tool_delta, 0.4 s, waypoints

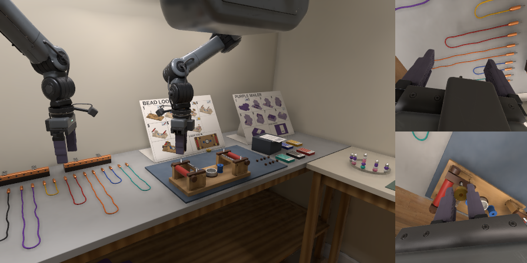R -54 321 866, 0 100 0, 23 0 97, 24. L -411 298 748, 0 100 0, -19 0 98, 94. Base. Camera 457, 1 28 96, 100 -2 0

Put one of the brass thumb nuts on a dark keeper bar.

R500500510500500499495 L499500500500500500500 B500500500
